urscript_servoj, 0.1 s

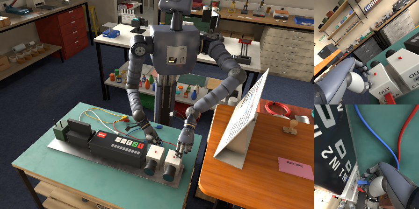R joints -12 9 -2 105 44 -47 145, 506 -161 47, 88 48 5, -2 15 -99, 3, tips 17 35 124, 29 53 126, 1 54 125, -10 43 56, -22 42 51. L joints 83 10 -118 81 12 -39 99, 627 -79 119, 31 -17 -93, -83 43 -36, 15, tips 15 -32 124, 23 -62 126, 6 -62 125, -9 -40 66, -21 -39 60. Torso joints 790. Base. Camera 1315 -339 979, -78 15 -60, 16 99 4
servoj([-0.2120, 0.1496, -0.0267, 1.8401, 0.7601, -0.8137, 2.5375]) # right
rq_move(246) # right
set_thumb([0.017, 0.035, 0.124]) # right
set_index([0.029, 0.053, 0.126]) # right
set_middle([0.001, 0.054, 0.125]) # right
set_ring([-0.010, 0.043, 0.056]) # right
set_little([-0.022, 0.042, 0.051]) # right
servoj([1.4402, 0.1758, -2.0544, 1.4190, 0.2159, -0.6888, 1.7349]) # left
rq_move(216) # left
set_thumb([0.015, -0.032, 0.124]) # left
set_index([0.023, -0.062, 0.126]) # left
set_middle([0.006, -0.062, 0.125]) # left
set_ring([-0.009, -0.040, 0.066]) # left
set_little([-0.021, -0.039, 0.060]) # left
set_torso([0.790])
set_base([0.000, 0.000, 0.0000])

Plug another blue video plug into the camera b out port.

servoj([-0.2094, 0.1487, -0.0263, 1.8407, 0.7577, -0.8174, 2.5405]) # right
rq_move(255) # right
set_thumb([0.018, 0.059, 0.115]) # right
set_index([0.021, 0.041, 0.121]) # right
set_middle([0.006, 0.044, 0.120]) # right
set_little([-0.021, 0.041, 0.051]) # right
servoj([1.4236, 0.1738, -2.0601, 1.4081, 0.2050, -0.6833, 1.7382]) # left
rq_move(157) # left
set_thumb([0.013, -0.010, 0.125]) # left
set_base([0.000, 0.000, -0.0002])
